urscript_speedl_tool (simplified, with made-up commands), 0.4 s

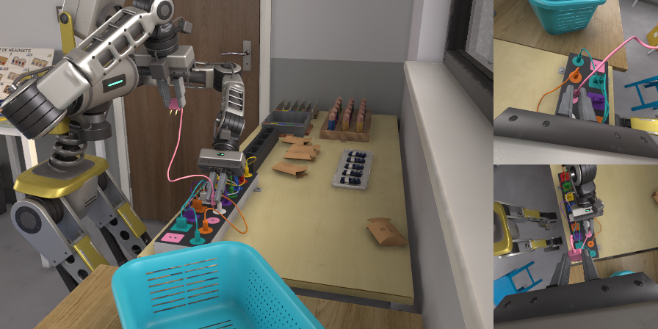R -156 226 1024, 9 94 33, 97 0 -26, 22. L -81 476 1075, -19 68 -71, -96 0 27, 11. Base. Camera 1320, 0 34 94, 100 0 0

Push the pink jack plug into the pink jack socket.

right: speedl(in_tool([0.000, 0.000, 0.000, 0.00, 0.00, 0.00]), a=5)
right: rq_move(255)
left: speedl(in_tool([-0.022, -0.001, 0.031, 0.00, 0.00, 0.00]), a=5)
left: rq_move(255)
set_base([0.000, 0.000, 0.000])
